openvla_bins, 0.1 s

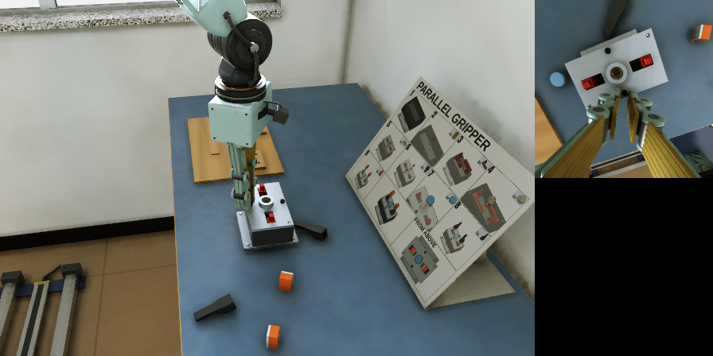R -47 38 966, 0 80 60, -31 57 -76, 13. Camera 710, 1 -80 -60

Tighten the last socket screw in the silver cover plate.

127 128 127 128 103 109 18
